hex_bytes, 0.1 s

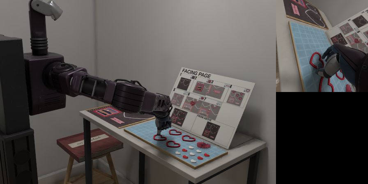R 103 527 1190, 0 100 0, 24 0 97, 9, tips 15 24 90, 15 55 91, 5 37 62, -8 34 55, -18 33 50. Base. Camera 564, 0 27 96, 100 -1 0

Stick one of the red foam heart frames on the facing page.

7F57F280F800800800E41800800800800800800800800800800800800800800800800800800
